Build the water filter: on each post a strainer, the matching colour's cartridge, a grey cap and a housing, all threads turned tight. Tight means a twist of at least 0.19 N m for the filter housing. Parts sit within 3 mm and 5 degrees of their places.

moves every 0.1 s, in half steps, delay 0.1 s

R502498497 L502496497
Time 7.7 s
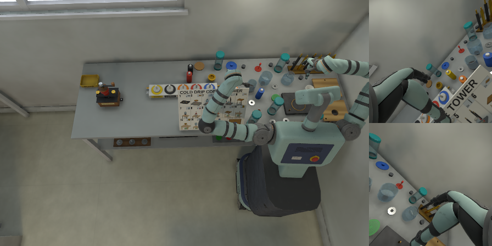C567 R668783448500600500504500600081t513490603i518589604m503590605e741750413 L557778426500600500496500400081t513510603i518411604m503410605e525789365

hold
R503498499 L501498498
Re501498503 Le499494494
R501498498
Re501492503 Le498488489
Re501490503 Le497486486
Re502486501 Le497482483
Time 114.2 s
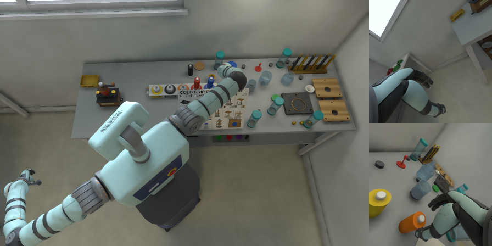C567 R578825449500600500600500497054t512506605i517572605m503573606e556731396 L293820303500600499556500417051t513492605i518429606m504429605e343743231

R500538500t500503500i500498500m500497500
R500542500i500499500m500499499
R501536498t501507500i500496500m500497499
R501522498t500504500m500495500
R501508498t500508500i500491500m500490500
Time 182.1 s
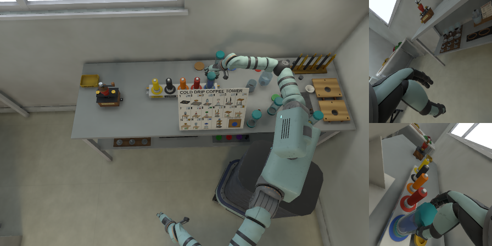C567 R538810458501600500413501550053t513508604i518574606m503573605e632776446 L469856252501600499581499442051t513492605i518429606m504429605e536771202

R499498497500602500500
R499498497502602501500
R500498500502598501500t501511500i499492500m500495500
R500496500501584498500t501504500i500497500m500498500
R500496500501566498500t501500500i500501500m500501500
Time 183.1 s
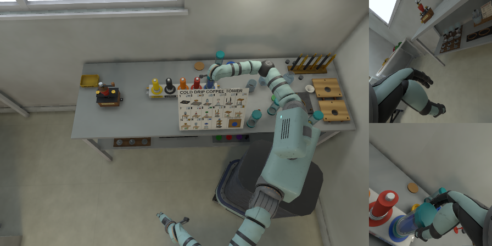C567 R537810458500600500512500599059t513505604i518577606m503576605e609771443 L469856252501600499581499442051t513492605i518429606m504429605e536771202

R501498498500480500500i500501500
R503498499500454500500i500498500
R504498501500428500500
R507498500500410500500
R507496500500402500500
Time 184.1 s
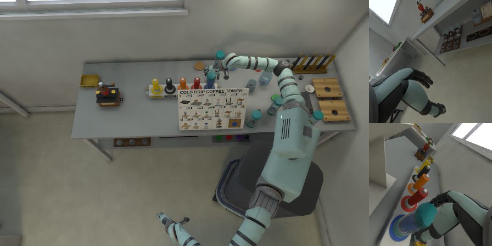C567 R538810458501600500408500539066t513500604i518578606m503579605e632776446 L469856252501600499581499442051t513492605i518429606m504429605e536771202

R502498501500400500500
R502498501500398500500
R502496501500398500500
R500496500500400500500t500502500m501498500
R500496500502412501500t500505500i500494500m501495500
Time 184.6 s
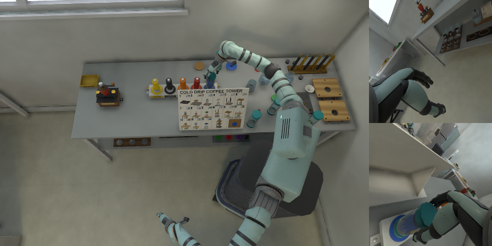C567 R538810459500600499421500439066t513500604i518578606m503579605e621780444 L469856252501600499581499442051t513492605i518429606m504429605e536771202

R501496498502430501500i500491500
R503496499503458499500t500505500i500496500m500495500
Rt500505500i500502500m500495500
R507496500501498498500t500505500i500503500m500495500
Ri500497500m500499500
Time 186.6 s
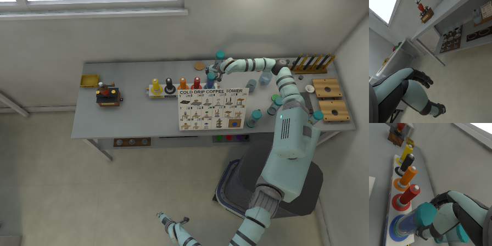C567 R537810458501600499429501571053t513508605i518574605m503573605e629773446 L468856252501600499581499442051t513492605i518429606m504429605e536771202

R501498498500600500500t501512499i499491500m500494500
R500498500501588498500t501505500i500496500m500497500
R498498499503570499500t499500500i500501500m500501500
R501496498503542499500t500499500
Rt501499500i500502500m500502500
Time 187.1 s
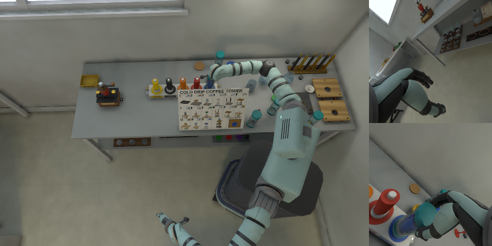C567 R537810458500600500510500599055t512507605i518575605m503574605e610771443 L468856252501600499581499442051t513492605i518429606m504429605e536771202

R502496501500504500500t501498500i500502500m500502500
Rt501495500i500505500m500505500
R503498499t501493500i500503500m500504500
Rt500495500m500502500
Rt500498500
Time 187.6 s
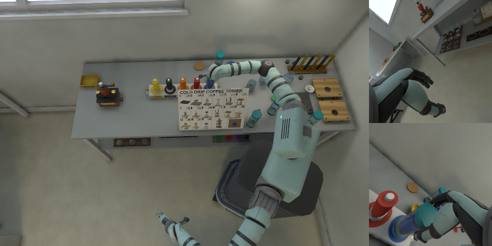C567 R537810458500600500514500599066t513501605i518579605m503579605e608770443 L469856252501600499581499442051t513492605i518429606m504429605e536771202

R503498499500490500500
R503498499499466502500
R504498501499440502500
R507498500500418500500
R506496499500404500500
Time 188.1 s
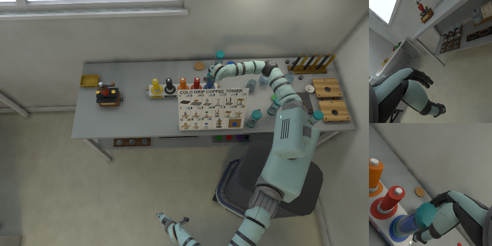C567 R537811458500600500480500598067t513500605i518579605m503579605e614773444 L468856252501600499581499442051t513492605i518429606m504429605e536771202

R504496501499400502500
R503498502499398502500
R503498502499398502500e545510501
R503496502499398502500
R503496502499398502500
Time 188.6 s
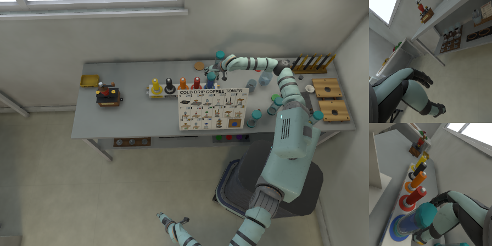C567 R538811458501600500408501539067t513500605i518579605m503579605e632775446 L469856252501600499581499442051t513492605i518429606m504429605e536771202

R503496502499400502500
R502498501500400500500
R502498501500398500500
R502498501500396500500
R500496500500404500500t500504500i499494500m500495500
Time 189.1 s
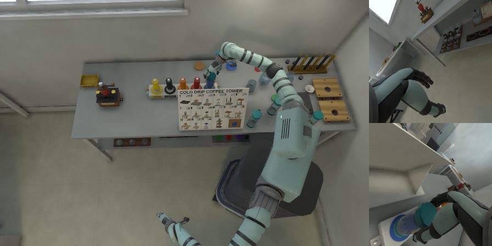C567 R538811459500600499416500446067t513500605i518579605m503579605e624779445 L469856252501600499581499442051t513492605i518429606m504429605e536771202

R501496498502422501500t500510500
R501496498502444501500t500505500i500494500m500495500
R503496499501472498500t500504500i500499500m500495500
Rt499500500i500498500m500499500
Rt499507500i500495501m500499500
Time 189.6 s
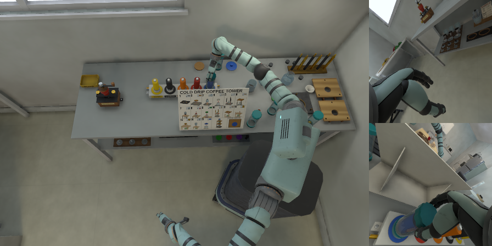C567 R537810459500600499455499411056t513506605i518575605m503574605e604776440 L468856252501600499581499442051t513492605i518429606m504429605e536771202

Rt500513499i500491500m500497499
R504496501500510500500t500516499i500489500m500495500
R504496501500534500500t501514499
R504498498502560501500t501514499i499488500m501493500
R506498499502584501500
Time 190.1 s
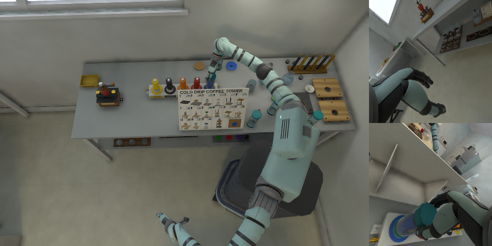C567 R538810459500600500440500420053t512508605i518574605m503574605e608777442 L468856252501600499581499442051t513492605i518429606m504429605e536771202

R506498499500598500500
R503498499500602500500i499488499m500494499e577500510
R503498499499602502500
R504498498499602502500
R502498497500604500500
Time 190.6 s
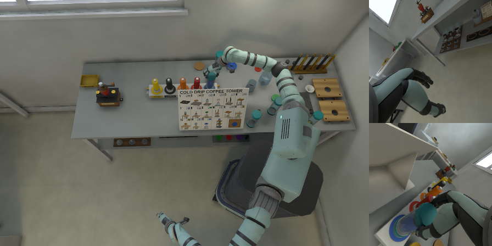C567 R538811458501600500400501500053t513508605i518573605m503574605e630778445 L469856252501600499581499442051t513492605i518429606m504429605e536771202

R502498497502604501500t502515498
R501498498502602501500
R501498498500602500500
R501498498500604500500
R499498497502604501500
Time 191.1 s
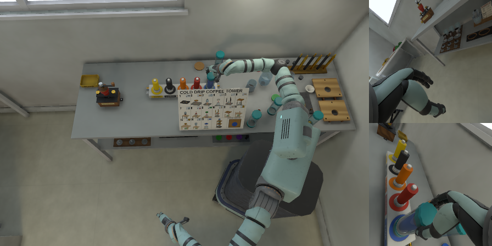C567 R537811458501600499437501578053t513508605i518574605m503574605e627773446 L469856252501600499581499442051t513492605i518429606m504429605e536771202

R500498500502596501500t501509500i499493500m500496500
R500496500502580501500t500502500i500499500m500499500
R501496498501558498500t500499500i500501500m500501500
R501496498501528498500i500502500m500502500
Rt500499500i500502500m500502500
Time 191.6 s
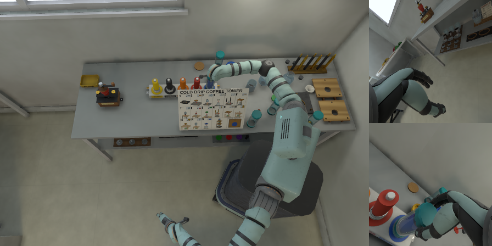C567 R537811458500600500512500599055t513507605i518575605m503574605e609770443 L468856252501600499581499442051t513492605i518429606m504429605e536771202

Rt500498500i500503500m500503500
Rt500493500i500505500m500505500
R502498501500494500500t500494500i500503500m500503500
R503498499500472500500i500501500
R504498501499446502500t500499500i500499500
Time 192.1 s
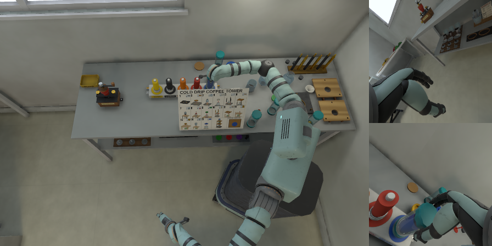C567 R537811458500600500513500599066t513501605i518580605m503579605e608770443 L469856252501600499581499442051t513492605i518429606m504429605e536771202

R504498501499420502500
R507498500500404500500m501499500
R507496500500398500500
R504496501499396502500
R502498501499396502500
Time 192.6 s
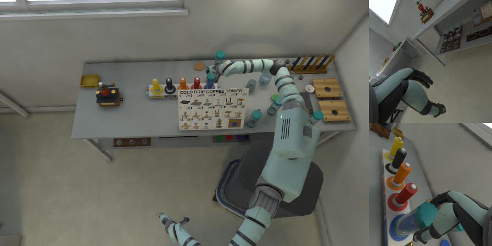C567 R538811458501600500433501574066t513500605i518579605m504579605e626774446 L469856252501600499581499442051t513492605i518429606m504429605e536771202

R503498502499398502500e527516499
R503496502499398502500
R502498504499398502500
R502498504500398500500
R503498502500396500500
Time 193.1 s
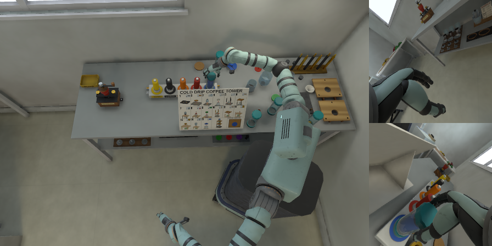C567 R538811458500600500400500496066t513500605i518579605m504578605e631777446 L469856252501600499581499442051t513492605i518429606m504429605e536771202

R502496501500396500500
R500496500500400500500t500503500i500496500m500497500
R501496498502416501500t500505500i500494500m500495500
R501496498502438501500i500494500m500495500
R503496499501466498500t500505500i500499500m500495500
